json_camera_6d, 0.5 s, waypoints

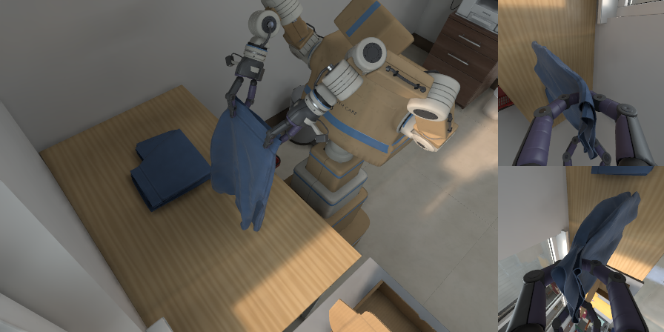R -32 -143 947, -30 91 29, 61 -5 79, 0, tips 0 -16 144, 0 0 140. L 55 -55 887, -63 56 53, -61 6 -79, 1, tips 0 14 144, 0 -4 140. Base. Camera 1157, 4 -60 -80
{"right": {"position": [-0.032, -0.143, 0.947], "rotation": [-0.736, -0.409, 0.539, 0.609, -0.053, 0.792], "gripper": 0.000, "thumb": [0.000, -0.016, 0.144], "index": [0.000, 0.000, 0.140]}, "left": {"position": [0.055, -0.055, 0.887], "rotation": [0.475, 0.826, -0.305, -0.611, 0.060, -0.789], "gripper": 0.001, "thumb": [0.000, 0.014, 0.144], "index": [0.000, -0.004, 0.140]}, "base": [0.000, 0.000, 0.000]}

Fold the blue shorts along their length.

{"right": {"position": [-0.035, -0.136, 0.953], "rotation": [-0.737, -0.409, 0.539, 0.608, -0.052, 0.792], "gripper": 0.000, "thumb": [0.000, 0.013, 0.128], "index": [0.000, -0.031, 0.118]}, "left": {"position": [0.052, -0.048, 0.893], "rotation": [0.475, 0.826, -0.305, -0.611, 0.060, -0.789], "gripper": 0.000, "thumb": [0.000, -0.014, 0.127], "index": [0.000, 0.028, 0.118]}, "base": [0.000, 0.000, 0.000]}
